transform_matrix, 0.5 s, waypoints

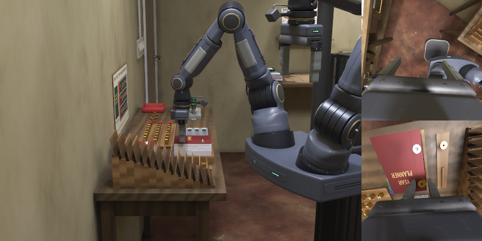R 352 -337 101, 0 0 -100, 44 90 0, 32. L 303 327 443, 0 0 -100, 0 -100 0, 110. Base. Camera 981 1258 619, -35 -90 -25, -93 37 -1
right matrix: -0.898 0.440 0.003 0.352 0.440 0.898 -0.002 -0.337 -0.003 -0.001 -1.000 0.101; gripper: 0.032
left matrix: 1.000 0.000 -0.002 0.303 0.000 -1.000 -0.001 0.327 -0.002 0.001 -1.000 0.443; gripper: 0.110
base: 0.000 0.000 0.000

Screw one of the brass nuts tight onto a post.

right matrix: -0.955 -0.297 0.001 0.353 -0.297 0.955 -0.001 -0.337 -0.001 -0.001 -1.000 0.101
left matrix: 1.000 0.000 -0.003 0.303 0.000 -1.000 -0.001 0.327 -0.003 0.001 -1.000 0.443
base: 0.000 0.001 0.001
